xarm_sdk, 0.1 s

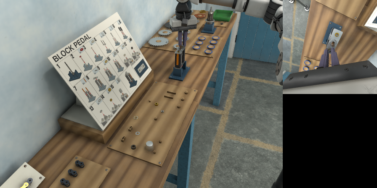R 668 -355 143, 0 0 -100, 81 58 0, 9. Camera 354 624 643, 39 -69 -61, -89 -45 -7
arm.set_servo_cartesian([668.1, -355.4, 142.6, -179.8, -0.1, 125.6])
arm.set_gripper_position(71)

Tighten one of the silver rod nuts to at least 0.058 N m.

arm.set_servo_cartesian([668.1, -355.5, 142.6, -179.8, -0.1, 99.3])
arm.set_gripper_position(51)
